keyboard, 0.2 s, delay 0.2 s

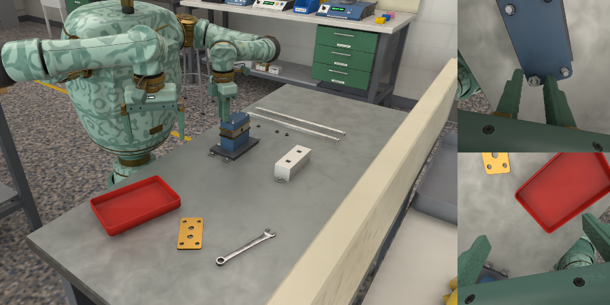R -173 415 772, 0 100 -1, -99 0 -16, 110. L -17 503 1064, 0 100 0, 40 0 -92, 25. Base. Camera 629, 0 51 86, 100 0 0

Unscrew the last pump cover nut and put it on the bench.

L> d1 f1 x25
